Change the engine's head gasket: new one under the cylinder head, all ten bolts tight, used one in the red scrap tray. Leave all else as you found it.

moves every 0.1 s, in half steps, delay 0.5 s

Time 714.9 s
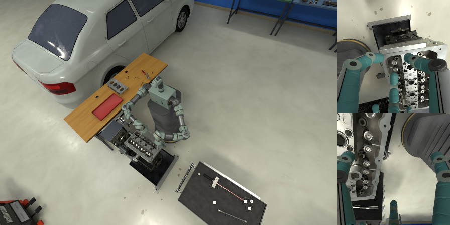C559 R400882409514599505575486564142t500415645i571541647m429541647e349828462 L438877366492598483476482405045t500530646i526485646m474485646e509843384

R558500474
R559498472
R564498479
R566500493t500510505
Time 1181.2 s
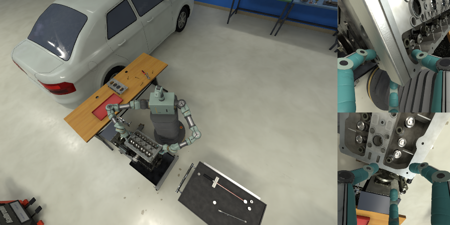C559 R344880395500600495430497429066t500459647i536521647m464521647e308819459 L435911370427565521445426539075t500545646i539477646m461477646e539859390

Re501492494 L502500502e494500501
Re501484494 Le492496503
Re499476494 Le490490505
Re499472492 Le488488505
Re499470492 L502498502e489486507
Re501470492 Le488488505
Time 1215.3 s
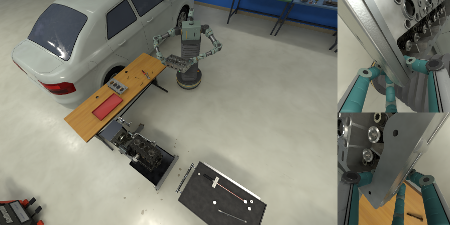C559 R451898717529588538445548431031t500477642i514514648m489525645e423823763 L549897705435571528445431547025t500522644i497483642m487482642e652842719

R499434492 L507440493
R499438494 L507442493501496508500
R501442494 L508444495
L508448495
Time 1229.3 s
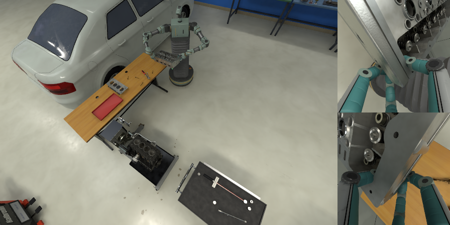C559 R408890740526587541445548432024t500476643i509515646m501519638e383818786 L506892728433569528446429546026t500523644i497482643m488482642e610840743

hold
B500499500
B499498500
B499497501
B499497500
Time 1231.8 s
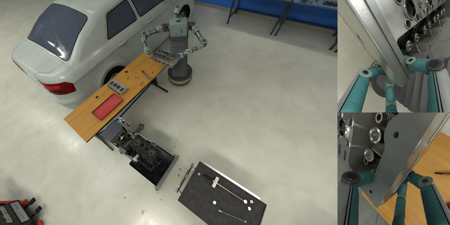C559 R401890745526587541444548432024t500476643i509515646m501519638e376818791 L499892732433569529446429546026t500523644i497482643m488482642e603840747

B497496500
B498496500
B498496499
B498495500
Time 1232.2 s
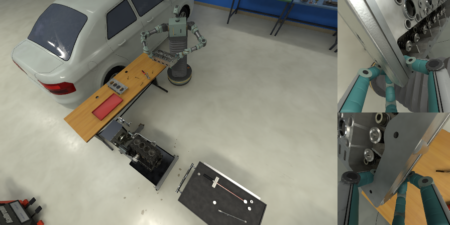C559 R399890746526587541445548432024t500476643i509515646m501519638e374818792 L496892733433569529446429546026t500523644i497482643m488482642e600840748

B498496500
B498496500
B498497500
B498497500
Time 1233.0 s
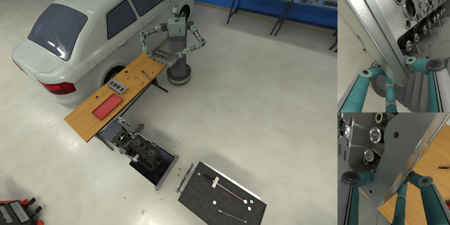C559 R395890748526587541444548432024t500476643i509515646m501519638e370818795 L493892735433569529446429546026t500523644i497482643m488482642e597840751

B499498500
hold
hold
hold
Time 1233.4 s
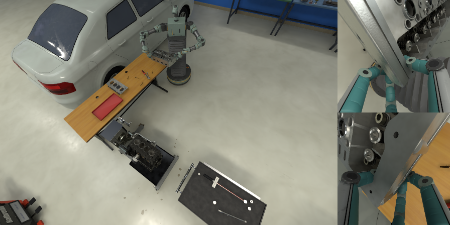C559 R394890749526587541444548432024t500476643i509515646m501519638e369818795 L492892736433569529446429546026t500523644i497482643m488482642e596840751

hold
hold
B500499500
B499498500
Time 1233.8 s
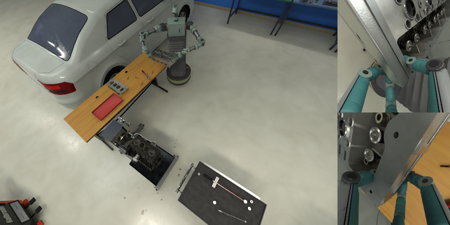C559 R394890749526587541444548432024t500476643i509515646m501519638e368818795 L491892736433569529446429546026t500523644i497482643m488482642e595840752

hold
B499498500
B499497500
B498497500
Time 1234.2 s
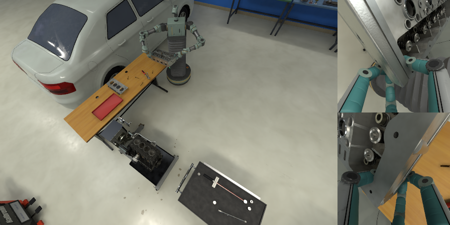C559 R394890749526587541444548432024t500476643i509515646m501519638e368818795 L491892736433569529446429546026t500523644i497482643m488482642e595840752

B498497500
B498497500
B498496500
B498496500
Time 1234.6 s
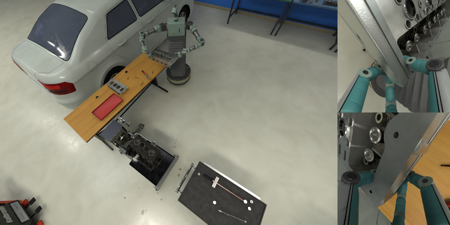C559 R393890749526587541444548432024t500476643i509515646m501519638e368818796 L491892737433569529446429546026t500523644i497482643m488482642e595840752

B498495499
B498495500
B497495500
B497495500
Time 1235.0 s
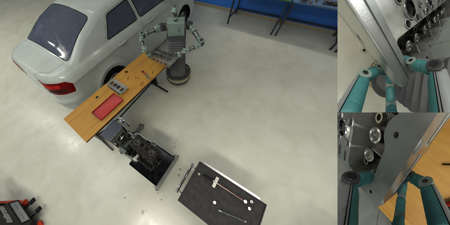C559 R392890750526587541444548432024t500476643i509515646m501519638e367818796 L490892738433569529446429546026t500523644i497482643m488482642e594840753

B497495499
B497495500
B497495500
B497495500
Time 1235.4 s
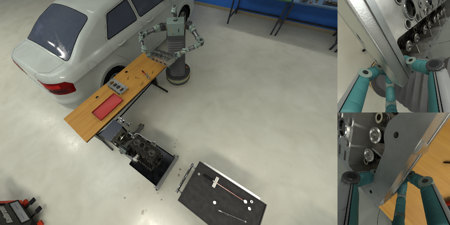C559 R390890751526587541444548432024t500476643i509515646m501519638e364818798 L487892739433569529446429546026t500523644i497482643m488482642e591840754

B498495500
B498495500
B497495500
B497495500
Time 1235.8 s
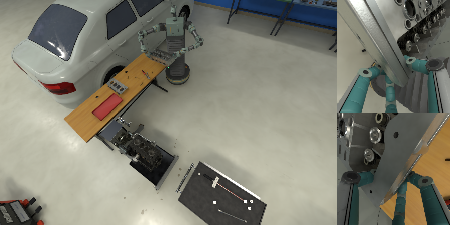C559 R388890753526587541444548432024t500476643i509515646m501519638e363818799 L486892740433569529446429546026t500523644i497482643m488482642e590840755

B497495500
B498495500
B497495500
B497495500
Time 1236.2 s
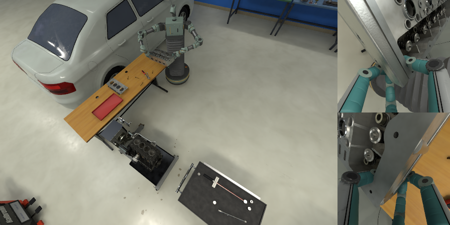C559 R386890754526587541444548432024t500476643i509515646m501519638e361818800 L484892741433569529446429546026t500523644i497482643m488482642e587840756

B497495500
B498496500
B498496500
B498496500
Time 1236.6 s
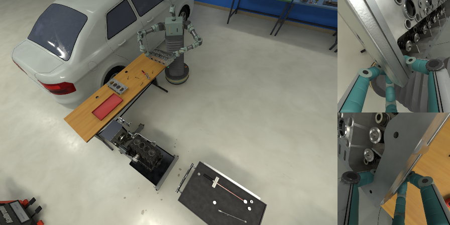C559 R384890755526587541444548432024t500476643i509515646m501519638e359818801 L482892742433569529446429546026t500523644i497482643m488482642e586840757

B498496500
B499497500
B499497499
hold
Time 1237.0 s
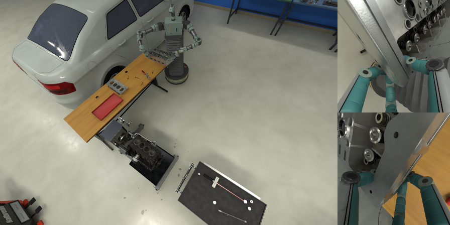C559 R382890756526587541444548432024t500476643i509515646m501519638e357818803 L480892744433569529446429546026t500523644i497482643m488482642e584840758

B499498500
B499498501
hold
hold
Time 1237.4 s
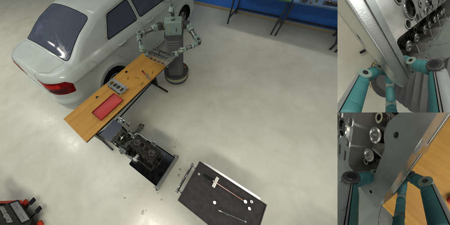C559 R381890757526587541444548432024t500476643i509515646m501519638e356818803 L478892744433569529446429546026t500523644i497482643m488482642e582840759

B499500499
hold
hold
R507492509498500500500 L511472507498500500500
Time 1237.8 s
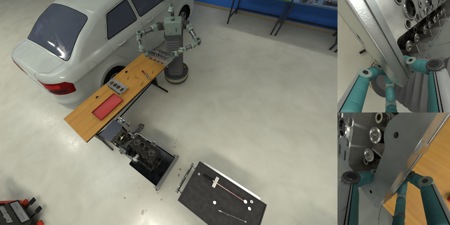C559 R380890757526587541444548432024t500476643i509515646m501519638e355818804 L478892744433569529446429546026t500523644i497482643m488482642e582840759

hold
L511472505
hold
hold
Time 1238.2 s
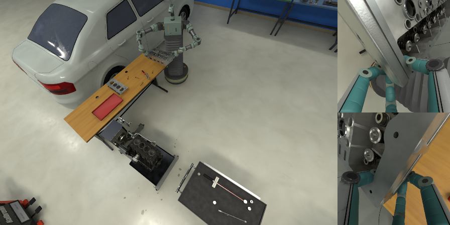C559 R380890758527587541444548432024t500476643i509515646m501519638e355818804 L478892745433569529447429546026t500523644i497482643m488482642e582840760

R502450496
hold
Li475534466m524525478
hold
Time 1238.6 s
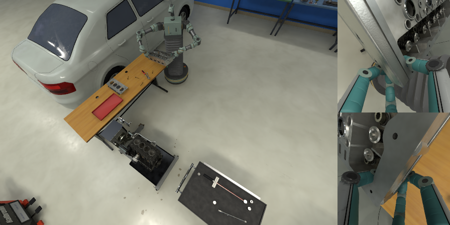C559 R381896760524588540444547432024t500476643i509514646m501519638e354821805 L478895746435571529446431548026t500523644i497482643m487482642e581841760

Li476535466m523525478
R507492509498500500500i468471464m510473483 L511474507498500500500m522525478
Rt500519489i468472465m510474483 Li477535466
R507488507500500500500t500518490 Li478534467m521525479
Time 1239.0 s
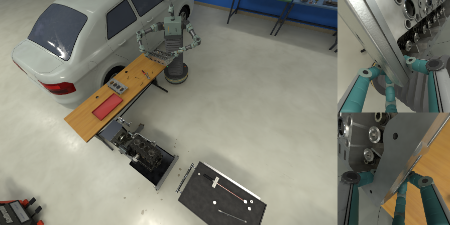C559 R381895760525588540444547432024t500476643i509514646m501519638e354821805 L478895746435571528446431548026t500523644i497482643m488482642e582840760

R502462498 L508456499i479534467m520525479
R499448492
L508448495i478534467m521525479
Li477534468
Lm522525479
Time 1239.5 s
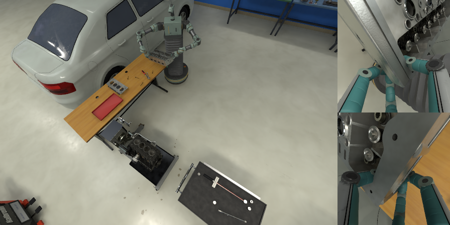C559 R381900761523589540444545431024t500476643i510514646m502519638e354822806 L479898747437572528445433550026t500523644i497482642m487482642e581841760

R498454496 L504452498i476534468m523525479
R494456499502504496500i467472465m511474484 L500452498505498506500
R488456501 L496454498i475534468m524525479
R482458502503506494500 L490454501507498505500
R478460504 L484456502
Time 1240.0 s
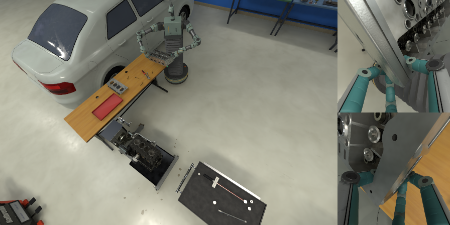C559 R381900761523589540444545431024t500476643i510514646m501519638e354823806 L479898747437572528445433550025t500523644i498483642m488482641e582841760

R475460507503506492500 L480456504506498503500
R471462509503506492500 L476458504507498505500i474534467
R469462509505508489500 L474458505509498505500
R467462510505508489500 L472458505509498505500
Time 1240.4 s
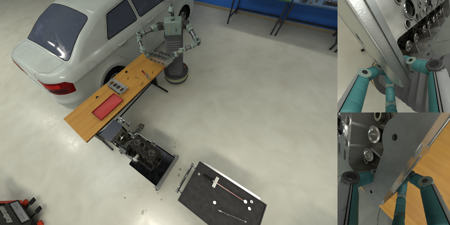C559 R380900762524588540443546432024t500476643i509514646m502519638e354823806 L477898747436572529446432549026t500523644i498482642m488482641e580842759

R465462510505508489500 L470460503511498505500
R463464512505508489500 L470460505
R461464512505508487500 L468460505511498507500
R461468514507508487500 L468460505511498505500
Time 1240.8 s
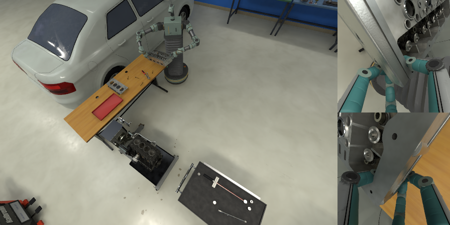C559 R376901764527587541443549434024t500476643i509514646m502519638e353823808 L473899749437571531446431548026t500523644i497482642m488482641e577842758

R463472514507508489500 L468464501511500505500
R465476514507506491500 L470466499508500503500
R469478511505506491500 L472468497508500503500
R469478509505504491500 L474466497508500503500
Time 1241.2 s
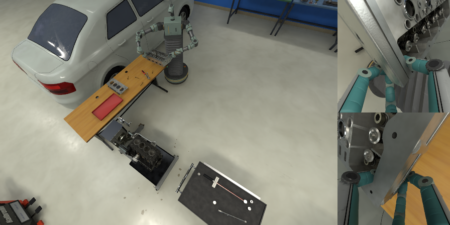C559 R370902766531585542442552437024t500476643i509515646m502520638e352824809 L467900750437570534446429545026t500523644i498482642m488482641e571844757

R471478509505504491500 L476466497
R473478511505504491500 L476466499509500505500
R475476511505506491500 L478464498
R477476510505504491500 L480462498508498503500
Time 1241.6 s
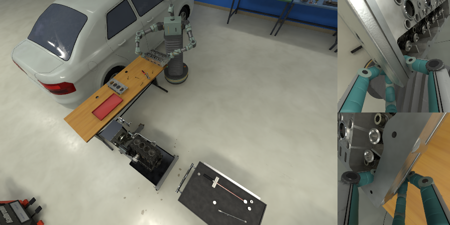C559 R364905769535583544442556441025t500476643i509515646m502520638e352826810 L460902751438569537446428543026t500523644i498482642m488482641e564846755

R479472508505504491500 L482460498508498503500
R483472508505504491500 L486460497
R487468507 L490460497507498505500
R491466507 L494456497507498505500
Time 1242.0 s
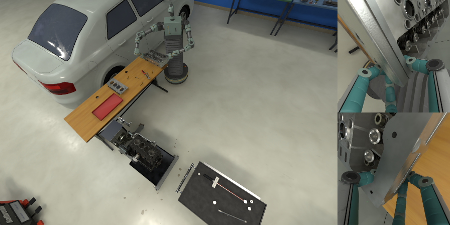C559 R359909771537581545442558443025t500476643i509515646m502520638e353829809 L455905751440569540446428543026t500523644i498482642m488482641e558848754

R495462507503502494500e519516468
L502450496
hold
hold
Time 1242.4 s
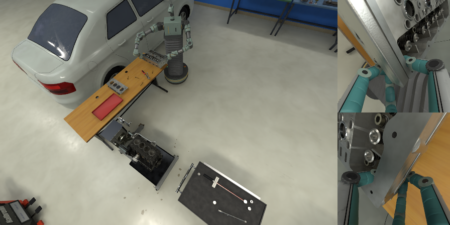C559 R355912772539580546442560445025t500477643i509515646m502520638e354831808 L451907752441569542445428542026t500523644i498482642m488482641e552849754

hold
R500462502 L504454498
R502466502 L504462498
R502474502505502493500 L504470498507496505500
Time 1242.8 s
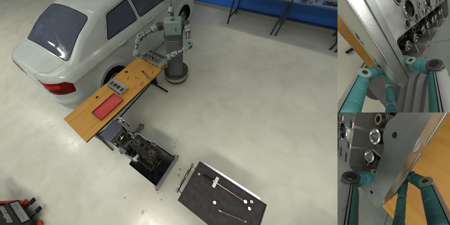C559 R354912773539579546442560445025t500477643i509516646m501520638e354833808 L450908751442569543445428542026t500523644i498482642m488482641e550850754

R502480502 L504476498
R502484502506502495500 L504478498509496507500
R502486502506502495500e532534458 L504480500
R502484504506502495500e532538458 L502480498509494505500
R502482504e532540456 L502480500m525526479
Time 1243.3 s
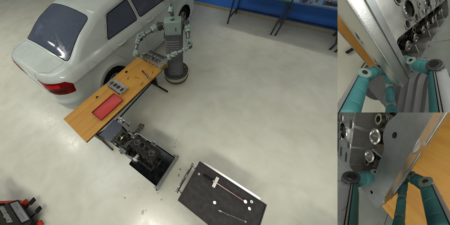C559 R354913773539579546442560445025t500477643i509516646m501520638e354833808 L450909752442569543445428542026t500523644i498482642m488482641e550850754

R503482506506502495500 L502478500
R504480504 L502474500507496507500
R504478502506502495500 L502474498
R504476502 L500472498
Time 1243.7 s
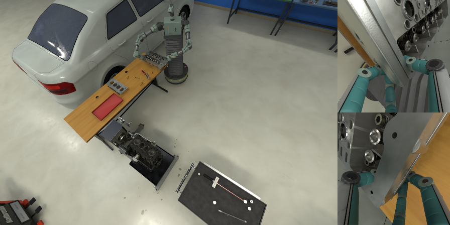C559 R354918772539579548442561446025t500477643i509516646m501521638e356836805 L450914752441568544445427540027t500523644i498482642m488481641e549854755

R502474502e534530458 L500470496507496505500
R502472504e530528465 L500468498
R505472506e530528465 L500466498507496505500
R505470508e530522463 L500466500
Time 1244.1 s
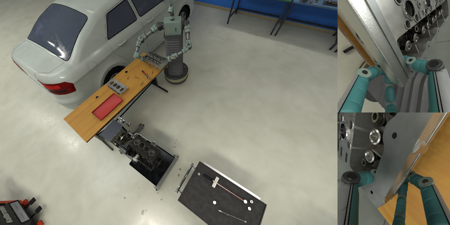C559 R354922773538578549442562447025t500477643i509516646m501521638e358841804 L450918752441567544445426539026t500523644i498482642m488481642e548856757

R505470506e532522460 L500466498
R507474507e534524458 L500470498
R507478507e532524460 L500474498
R507480507e532522460 L500478498
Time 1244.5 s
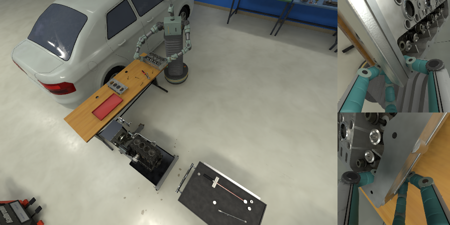C559 R354924772539578550443562447025t500477643i509516646m501521638e360845802 L450921752441567545445426538027t500523644i498482642m488481642e547859758

R507482507e530520461
hold
R507480507508502495500
hold
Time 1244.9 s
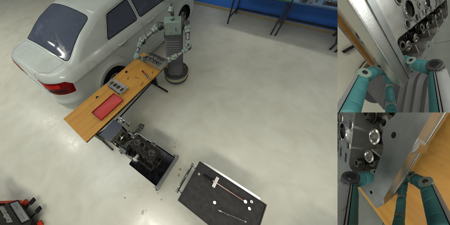C559 R354925772539578549442562447025t500476643i509515646m501520638e361847802 L450921752440567544445426538027t500523644i498482642m488482642e547859758

hold
hold
R507484509t500519491i468474467m512476485 L494498503t500476486i473533468m526523479
R507488509t500506498i481482483m501482495 L496500502505496506500t500486493i483526481m516518489
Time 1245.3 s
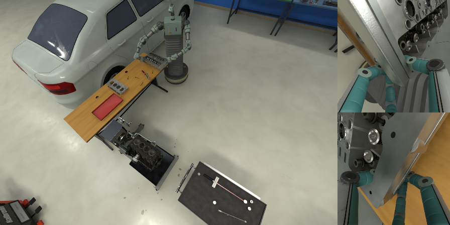C559 R354925772539578549443562446024t500476643i508514645m501519638e362848801 L450921752441567544445426538026t500524644i498483642m488482642e546859758

R507492509t500479505i516501502m476500509 L498502502505494506500t500507501i509510499m493504502
R507496507t500460504i545518502m450515510 L498502504t500522502i538491505m474491505
R507498509t500460502i552522500m441520508 Lt500523502i542487505m470489506
R504502516506500497500i544520496m439518499 L501504508t500519501i543485502m468490504
Rt500475498i518508497m469505496 L503506512500498500500t500506500i523494499m476495500
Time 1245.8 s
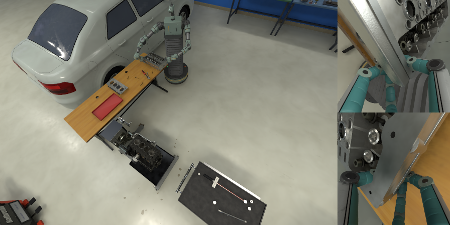C559 R354925772539578549443562446025t500475643i508514645m501519638e362849800 L450921752440567544445426538026t500526644i497484642m487484641e545860758

R511498511502498498500t500475497i503501499m493497499 Li508500500m493500500
R511496505502498500500t500485497i497498501m505495502 L508502503i499503500m502502500
R509498507504498498500t500487497 Lm506503500
R507500509504498498500t500492498m504498501
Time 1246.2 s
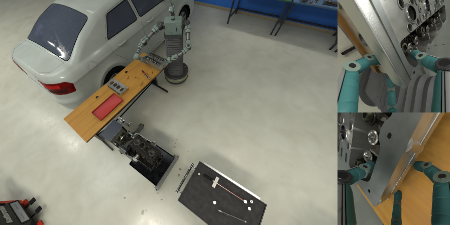C559 R354925771541576550443564448093t500452647i550531648m455534648e365850797 L449921751438565544446424536069t500547647i530477647m466475646e545861758

Rt500506501
Rt500509502 Lm501500500
R505496510500498500500t500508502
Re502510504
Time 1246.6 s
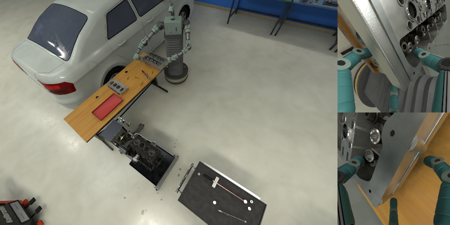C559 R354925772542575551445566449125t500427646i559534646m439535646e368851795 L449922752437565543445424535087t500550647i544474646m454474647e546862759

R509494509500498500500
hold
hold
R505494506
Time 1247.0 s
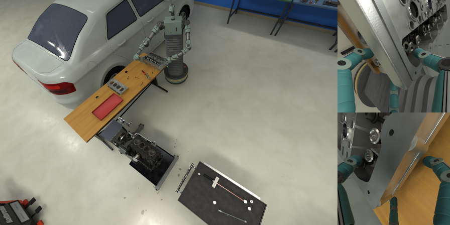C559 R354926772542574553446567449120t500430646i558534647m442534647e372854790 L449923752437565543445424535084t500550647i543475646m457475646e546862759

hold
hold
hold
hold
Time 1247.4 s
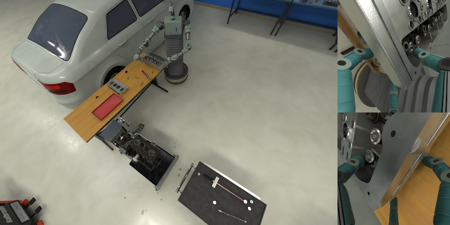C559 R354926773542574553447567449119t500433647i558534647m442534647e371855793 L449922752437565543445424535084t500550647i543475646m457475646e546862759

R505494506
hold
hold
hold
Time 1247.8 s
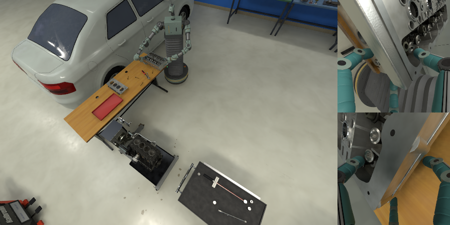C559 R354926773542574553447567449119t500433647i558534647m442534647e371855792 L450922752437565543445424535084t500550647i543475646m457475646e546862759

hold
R500490500494500505500 L510488499
R500484498491500509500 L519480492
R496478496487500511500 L530466483
R498476498485500512500 L538460478
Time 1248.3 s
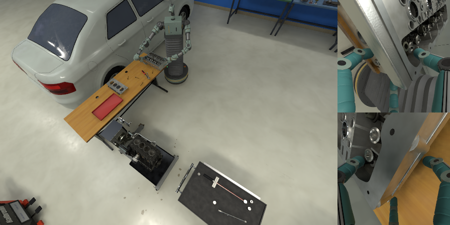C559 R354926773542574553447567449119t500433647i558534647m442534647e372855791 L450922752437565543445424535084t500550647i543475646m457475646e546862759

R498472496483500512500 L543452473
R497468494483500512500 L545450473
R499462494481500514500 L540436476
R498460496481500514500 L532420483
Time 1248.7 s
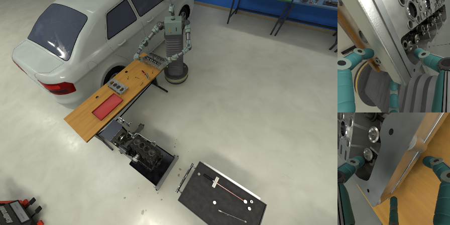C559 R353925772539576551445564447119t500433647i558534647m442534647e369854795 L451921751437565543445424535084t500550647i543475646m457475646e547861759

R498452498480500516500e467474554 L529410487498504498500
R498442500478500516500 L535410492496506496500
R500426500476500519500 L548424495489514495500
R502412500474500519500 L564438499485520493500
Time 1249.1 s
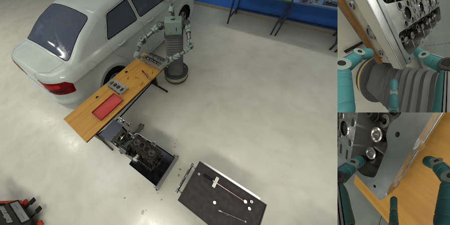C559 R352921770533584544441555441119t500433647i558534647m442534647e359850806 L458913746437565543445424535084t500550647i543475646m457475646e553856757

R504398502476500519500 L577452502479528490500
R507388505478500516500 L585458503477530488500
R508386503485498512500 L589462505474532487500
R512392497490494505500 L589464507474532487500
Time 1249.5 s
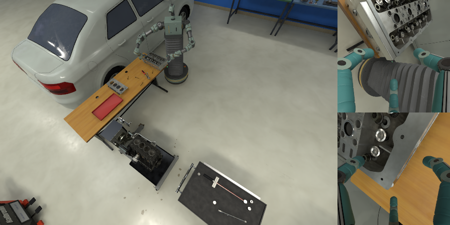C559 R351912769523592531436538434119t500433647i558534647m442534647e351842819 L465897743440567543445426539084t500550647i543475646m457475646e560845754

R518416484496484500500 L589464507472534487500
R527442473496472498500 L589464505472534487500
R534468462496462498500 L589464505472534487500
R540482456494458499500 L589464505474532487500
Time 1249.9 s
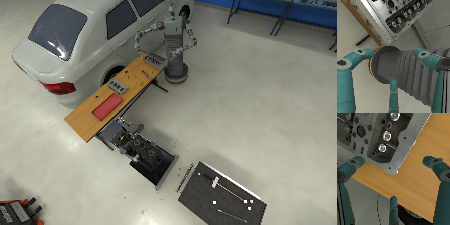C559 R351894769513598518432522430119t500433647i558534647m442534647e346832829 L479890743451576542449436557084t500550647i543475646m457475646e568835754

R541488453494456501500 L589464507474532487500
R541490453492456501500 L589464509474532487500
R541490453492454501500 L589462509474534487500
R542490455492454499500 L589462509472534487500
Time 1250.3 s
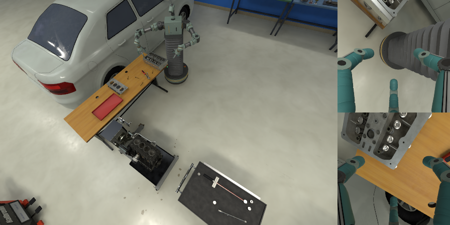C559 R354883766511598517440520422119t500433647i558534647m442534647e347829827 L492885744464585538457449574084t500550647i543475646m457475646e574828755

R541490453494454499500 L589462507472532487500
R541490453494454499500 L589466509472532487500
R541490453492456501500 L589466507474532487500
R541490453492456501500 L589466509474532485500
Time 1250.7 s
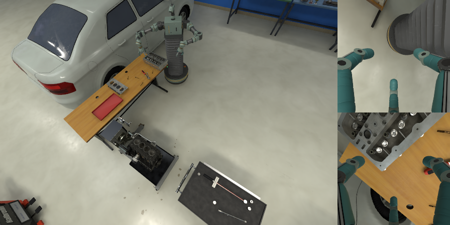C559 R361881757507599515463517409119t500433647i558534647m442534647e349831819 L508880744477593529469465588084t500550647i543475646m457475646e583820758

R542488455492456499500 L591464507474532485500
R541490453492454499500 L585466509474530487500
R541490453492454499500 L561476506483522492500
R541490453492454501500 L531486505491512495500
